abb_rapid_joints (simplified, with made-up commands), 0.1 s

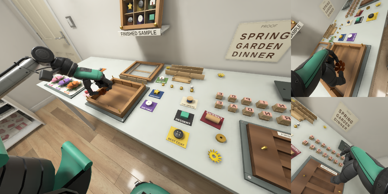R joints 125 73 -83 130 -101 86 -122, 481 -216 970, 0 0 -100, 100 -1 0, 57, tips 15 -2 124, 15 96 125, 6 43 74, -10 40 66, -22 39 59. L joints 117 118 -87 121 114 -73 -36, 377 426 895, 0 -1 -100, -78 63 -1, 19, tips 17 -23 107, 17 -70 108, 6 -43 69, -10 -41 61, -21 -40 55. Torso joints 129. Base. Head 31 30. Camera 201 47 1164, 57 45 -69, 50 -86 -15
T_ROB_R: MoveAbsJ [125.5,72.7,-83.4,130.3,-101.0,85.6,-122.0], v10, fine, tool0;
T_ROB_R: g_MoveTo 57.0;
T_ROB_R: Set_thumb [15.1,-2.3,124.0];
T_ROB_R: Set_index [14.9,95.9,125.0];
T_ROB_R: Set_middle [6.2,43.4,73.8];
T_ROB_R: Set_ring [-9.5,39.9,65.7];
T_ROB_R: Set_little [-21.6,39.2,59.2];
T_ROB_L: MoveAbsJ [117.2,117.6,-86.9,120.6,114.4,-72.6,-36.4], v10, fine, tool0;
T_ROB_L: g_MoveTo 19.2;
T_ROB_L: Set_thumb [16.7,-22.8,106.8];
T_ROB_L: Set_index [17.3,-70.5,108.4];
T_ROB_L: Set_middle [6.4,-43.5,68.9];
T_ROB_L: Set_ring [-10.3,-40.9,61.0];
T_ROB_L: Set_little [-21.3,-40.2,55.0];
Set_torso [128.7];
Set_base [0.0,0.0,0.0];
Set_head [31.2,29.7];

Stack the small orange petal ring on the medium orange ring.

T_ROB_R: g_MoveTo 57.3;
T_ROB_R: Set_thumb [15.2,-2.9,124.0];
T_ROB_R: Set_index [15.0,96.1,125.0];
T_ROB_R: Set_middle [6.2,43.4,74.0];
T_ROB_R: Set_ring [-9.6,39.8,65.7];
T_ROB_R: Set_little [-21.3,39.3,58.4];
T_ROB_L: MoveAbsJ [115.5,119.1,-85.8,115.3,112.2,-71.3,-34.0], v300, fine, tool0;
T_ROB_L: g_MoveTo 4.4;
T_ROB_L: Set_thumb [16.8,-26.2,105.9];
T_ROB_L: Set_index [17.7,-67.0,107.4];
T_ROB_L: Set_middle [6.3,-43.5,68.8];
T_ROB_L: Set_ring [-10.5,-41.1,60.9];
T_ROB_L: Set_little [-20.8,-40.2,54.7];
Set_base [0.0,-0.1,0.0];
